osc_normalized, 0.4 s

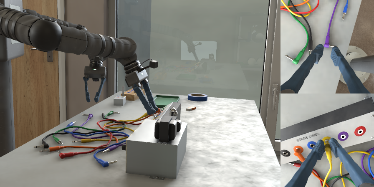R 666 -304 90, 43 -14 -89, -46 -88 -9, 12. L 432 -28 77, -9 -62 -78, -99 14 0, 19. Camera 477 -1558 388, 11 98 -18, 99 -11 2

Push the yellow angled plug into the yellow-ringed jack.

[0.004, 0.003, -0.002, -0.005, -0.011, -0.003, 0.99, 0.000, 0.000, 0.000, 0.000, 0.000, 0.000, 0.69]
